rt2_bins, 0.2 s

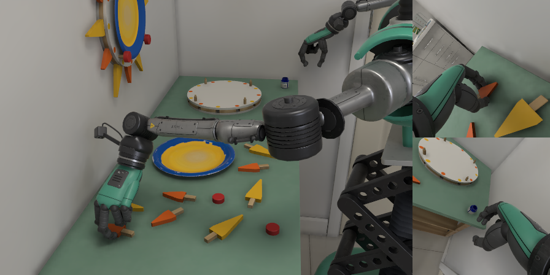R 399 -424 102, 0 0 -100, 100 9 0, 34, tips 15 22 124, 24 72 126, 7 71 125, -10 40 66, -21 39 60. L 541 582 16, 0 0 -100, 0 -100 0, 24, tips 15 -25 124, 24 -63 126, 6 -66 125, -10 -42 56, -22 -41 51. Base. Camera 18 1131 603, 42 -78 -46, -89 -46 -3

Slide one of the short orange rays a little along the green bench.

0 128 128 128 128 128 128 165 128 128 128 128 128 128 128 128 128 128 128 128 128 128 128 128 128 128 128 128 128 230 128 130 129 128 127 128 128 127 128 128 128 128 128 128 128 128 128 128
